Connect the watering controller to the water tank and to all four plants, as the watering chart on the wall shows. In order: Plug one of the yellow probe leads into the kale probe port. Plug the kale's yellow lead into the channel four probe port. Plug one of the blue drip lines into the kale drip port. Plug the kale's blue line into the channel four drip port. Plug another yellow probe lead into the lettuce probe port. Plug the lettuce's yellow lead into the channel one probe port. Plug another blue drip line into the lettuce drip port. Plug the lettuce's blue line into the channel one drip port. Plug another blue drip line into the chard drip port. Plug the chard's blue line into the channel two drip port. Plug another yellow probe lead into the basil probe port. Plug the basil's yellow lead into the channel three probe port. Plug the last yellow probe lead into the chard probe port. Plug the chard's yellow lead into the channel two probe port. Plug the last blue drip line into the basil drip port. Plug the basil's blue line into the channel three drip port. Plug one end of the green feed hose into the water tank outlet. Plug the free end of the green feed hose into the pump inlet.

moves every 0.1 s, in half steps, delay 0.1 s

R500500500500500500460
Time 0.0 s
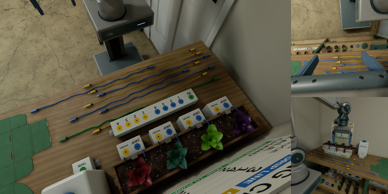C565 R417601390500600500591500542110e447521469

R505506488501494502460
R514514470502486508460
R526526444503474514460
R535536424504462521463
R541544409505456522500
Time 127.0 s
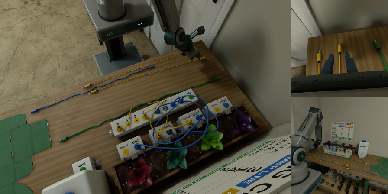C565 R567665387567571522532500405028e489550399

R496510502
hold
hold
R513504503
R526506507
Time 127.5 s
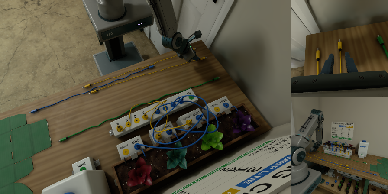C565 R567667388567571522531500405028e489551398

R538510512500502500500
R542512512
R539518511499502498500
R535522511
R522524507500502500500
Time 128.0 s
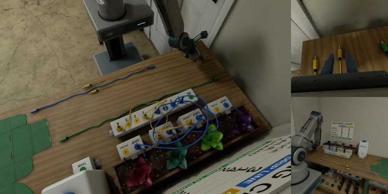C565 R576671391568571521530500405028e495556397

R510524502
R502518499
R500514500
hold
R500504500
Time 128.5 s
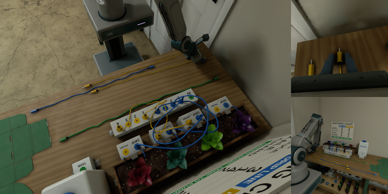C565 R578675391568571521529500404028e497559395

hold
R500504500500500500472
hold
hold
hold
hold
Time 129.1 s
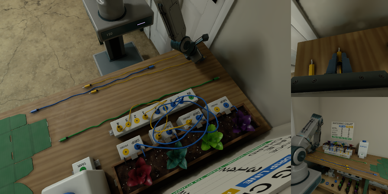C565 R578675391568570521529500404011e497559395

hold
R501484493
R502460486496498502500
R500432482485488505500
R499418480471476510500
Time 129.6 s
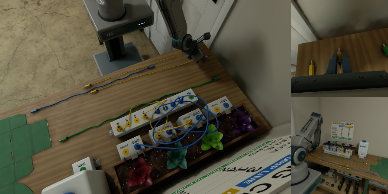C565 R578668389566572520532497405011e496554400

R502412481463468515500
R501412479459466516500
R500412478459466516500
R498414474461468515500
R498420465461468515500
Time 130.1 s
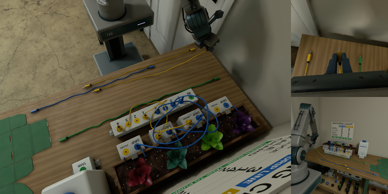C565 R578646383551585510560473424011e496540420

R498424456459466516500
R500432446459466516500
R500438437459468516500
R500450428461468515500
R499458422461466515500
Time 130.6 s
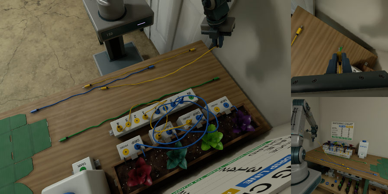C565 R578629369538592491582462458011e497537428

R498468416461466515500
R499474413459468516500
R498478411458468515500
R499480413458466515500
R497480410460468514500
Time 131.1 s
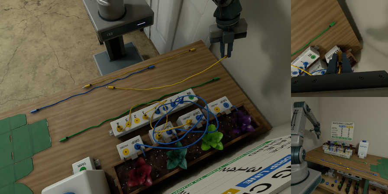C565 R577622347531590469594466498011e501541424

R497478410460468514500
R498480411461468515500
R497484410459466516500
R499498411458466515500
R498516411460468514500
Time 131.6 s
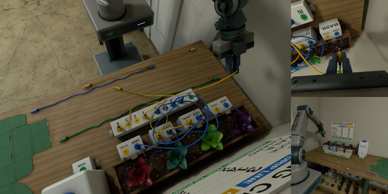C565 R576618323532579448592486536011e503546417

R499546422468474512500
R500578437475480508500
R501606462484488504500
R499618485
R499602498
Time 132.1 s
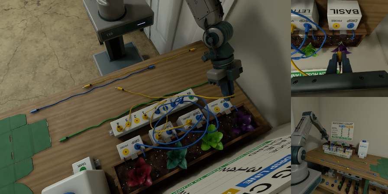C565 R576639309536570439586500551011e509557408

R501570502
R499534503
hold
hold
hold
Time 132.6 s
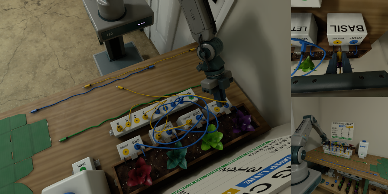C565 R576648310536570439586500551011e512561407

hold
R499504498
R497508499
R497512499
R497510499
R496512500
R496512500
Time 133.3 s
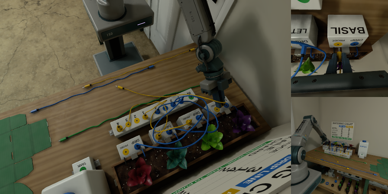C565 R576650309536570439586500551011e512563406

R497512499
R500512500
R500512500
R500512500
R499516503
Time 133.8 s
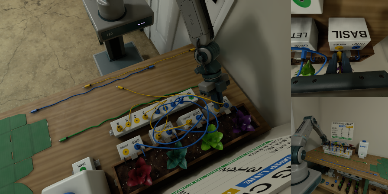C565 R575653309536570439586500551011e513564405

R499518503
R499520503
R499518503
R499522503
R498526501
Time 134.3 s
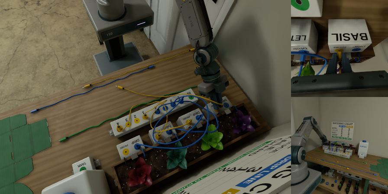C565 R575655309537569438586500551011e514565406

R498530501
R498532501
R502502499500500500500
R500502500504500503500
hold
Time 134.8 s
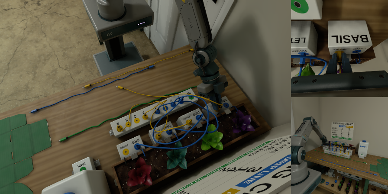C565 R576656309537569438586500551011e514565405

hold
hold
hold
R499502503501500502515
hold
hold
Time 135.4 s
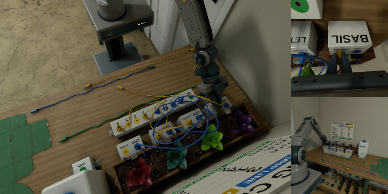C565 R576656310536570439586500551026e514566405

R497500499502500499500
R498498501
R492484511
R485464528
R478432540500500500503
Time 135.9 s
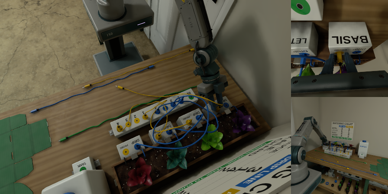C565 R574655311536571439586500551026e512562407

R472406546
R475386540502498504500
R480378528505498506500
R480380517513494516500
R470386515523488527500
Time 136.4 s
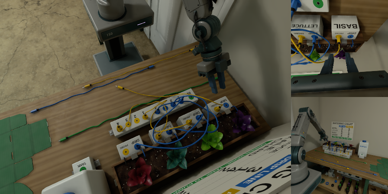C565 R569629321535573441586501552029e500544417

R437414518529484535500
R404452522531484538500
R381496527532484540500
R377526527533484539500
R376546525533484539500
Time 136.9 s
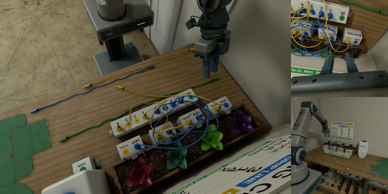C565 R548615327515593465576512564029e487539414

R376552525533482539500
R376554525533482539500
R376554525532484542500
R376554525532484542500
R378554524534484541500
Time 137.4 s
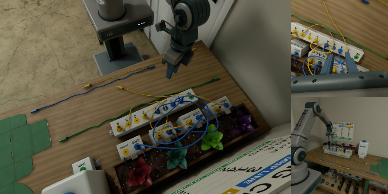C565 R517628333485599493560515579029e484541408

R379558523533484539500
R386568522532482540500
R397580523532482540500
R411590518532484540500
R429604516531484538500
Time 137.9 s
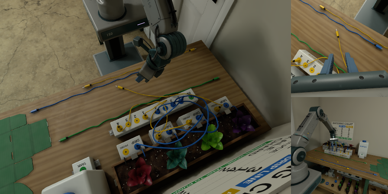C565 R488645340452587515543508590029e487551397

R448610513530484536500
R469594509520488526500
R482568505
R492534502
R496512502500500500500
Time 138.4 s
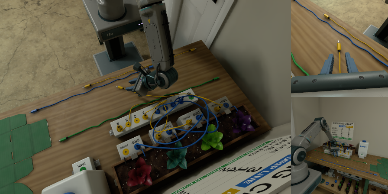C565 R478667342433571524534500594029e494566387

hold
hold
R488502504
R475506508
R463508512
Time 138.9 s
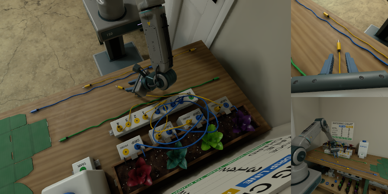C565 R477668342433571524533500594029e493566387

R461510511
R462518510
R467524510
R479524506
R490522503
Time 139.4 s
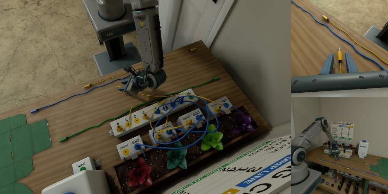C565 R468673345433571524534500594029e491566386

R498518501
R500514500
R500508500
hold
hold
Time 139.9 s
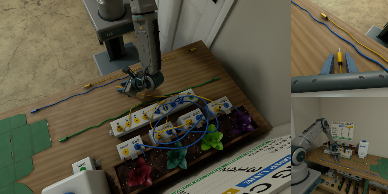C565 R467675345433570524534500594029e491567385

R500506500499498498471
hold
R500506500
R499506498500500500500
hold
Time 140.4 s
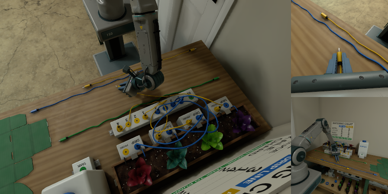C565 R467675346433570524533500594011e491567386

hold
R499486494
R501464488498502496500
R503436483487508487500
R506420481477514476500
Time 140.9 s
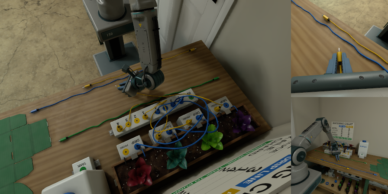C565 R468669343436574523535502594011e488562388

R505412479469520469500
R505414479467522465500
R506416477467522465500
R507418474467520465500
R509420469468520467500
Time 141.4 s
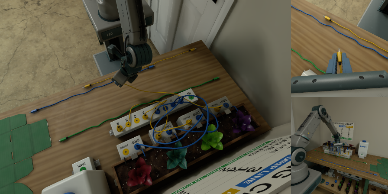C565 R469647338463593507554515583011e474541402

R509422464468520467500
R511426456467522465500
R514432448465522466500
R517438440465520466500
R518444435465520466500
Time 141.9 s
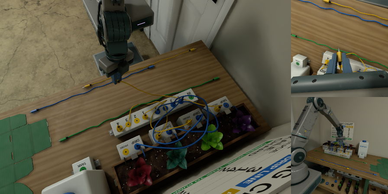C565 R473629326491598482573519565011e464532413

R517452428467520465500
R519460423467520465500
R522474419467520465500
R521488418465522466500
R520520425465522466500
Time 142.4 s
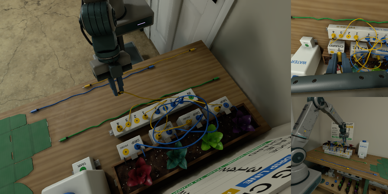C565 R478620306513587453588511545011e459532412

R517550435465520466500
R510582457472516472500
R503602479478512480500
R501618493487508488500
R502622499
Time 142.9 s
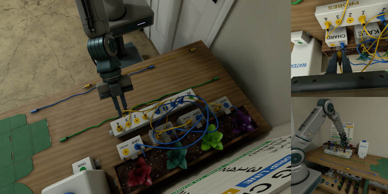C565 R480640296522571433595500531011e447541398

R504600503
R502568504
R499532503
R501512502
hold
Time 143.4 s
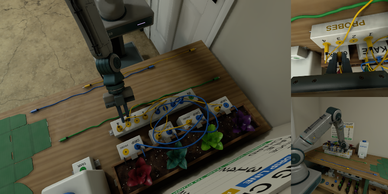C565 R480656296522570433595500532011e442550389

hold
R500500500
R502504499
R504510498
R504512498
R504512500
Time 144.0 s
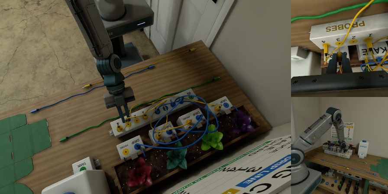C565 R481657296522571433595500532011e442551388

R504512500
R503512501
R500512500
R500512500
R500512500
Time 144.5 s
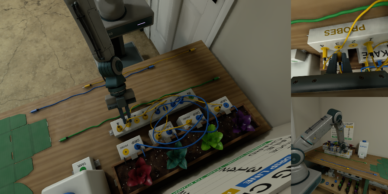C565 R481660296522571433595500532011e442553386

R500512500
R501516502
R500518500
R500518500
R500520500
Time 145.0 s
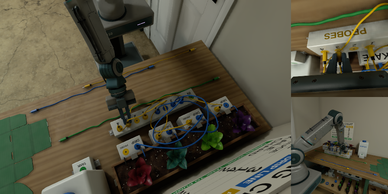C565 R481662296522570432595500531011e441555385

R500524500
R500526500
R501502497500500500500
R500502500503500501500
hold
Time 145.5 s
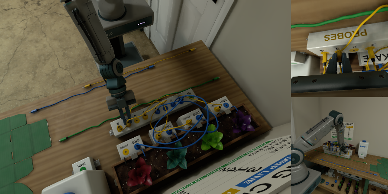C565 R481663296523569431595500532011e441555385

hold
R500502500502500499500
hold
hold
R500502500503500501500
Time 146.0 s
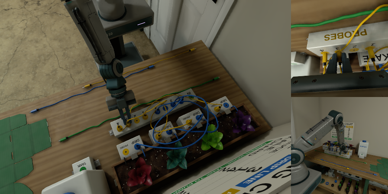C565 R481663296522570432595500532011e441555385

hold
R500506500
R501510502
R501516502
R501520502
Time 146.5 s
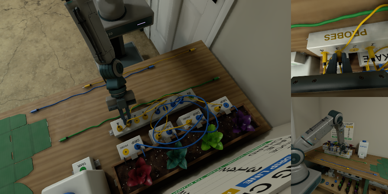C565 R481663296522570432595500531011e442555385

R500524500
R500530500
R500534500
R500536500
R500540500
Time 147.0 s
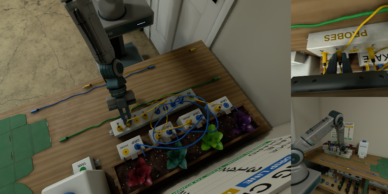C565 R481663296522568431595501531011e440556384

R501504497503500501500
R501496502504500500500
hold
hold
hold
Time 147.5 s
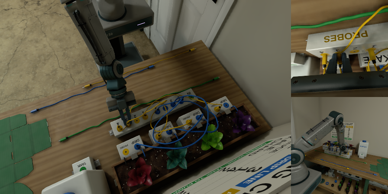C565 R481664295522570432595500531011e441556384

hold
R499498503503500501500
hold
hold
hold
